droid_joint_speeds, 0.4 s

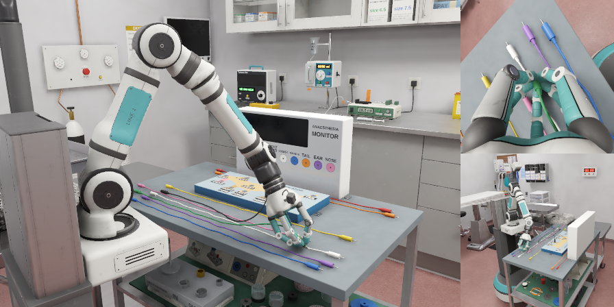R joints 15 18 126 -58 35 -67, 491 -240 28, 11 -54 -84, -16 82 -55, 8, tips 0 -14 143, 11 -4 143, 7 9 142, -7 9 143, -12 -4 143. Torso joints 602. Base. Camera -259 -909 537, 59 77 -26, 79 -61 -2

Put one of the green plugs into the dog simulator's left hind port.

[-0.12, -0.36, 0.04, 0.27, 0.07, -0.14, 1.00, 0.000, 0.000, 0.000, 0.000, 0.000, 0.000, 0.000, 0.000, 0.000, 0.000, 0.000, 0.000, 0.000, 0.000, 0.000, 0.000, 0.000, 0.000, 0.000]
